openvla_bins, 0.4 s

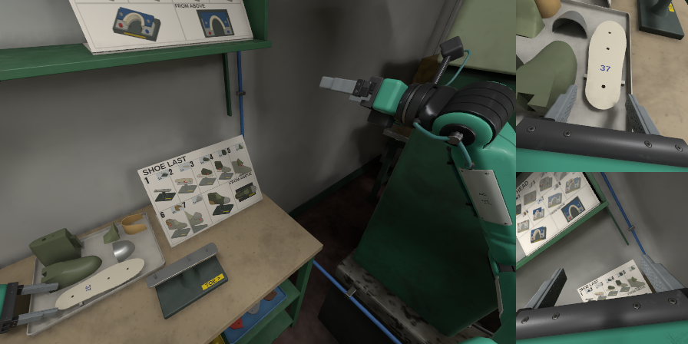R 173 -166 448, -61 -42 67, 75 -2 67, 110. L -582 359 620, 67 18 72, 57 49 -65, 72. Base. Head -14 37. Camera 707, 0 -79 -61

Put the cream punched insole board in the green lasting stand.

128 128 128 128 128 128 255 134 136 138 128 129 128 167 128 128 128 128 128
